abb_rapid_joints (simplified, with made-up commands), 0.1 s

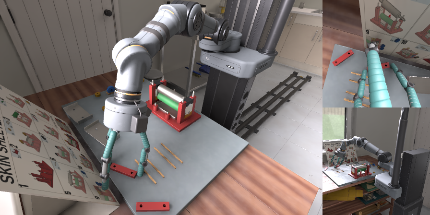R joints -6 -8 66 46 -5 52 -64, 811 199 42, 35 20 -91, 82 -54 20, 102. Torso joints 745. Base. Camera 914 474 467, -54 -60 -60, -76 65 3
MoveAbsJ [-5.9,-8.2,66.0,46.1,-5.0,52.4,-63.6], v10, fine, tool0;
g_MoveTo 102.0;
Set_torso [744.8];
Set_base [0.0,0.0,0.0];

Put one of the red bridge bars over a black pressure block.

MoveAbsJ [-5.9,-8.2,66.2,45.8,-5.0,52.5,-63.6], v20, fine, tool0;
g_MoveTo 81.6;
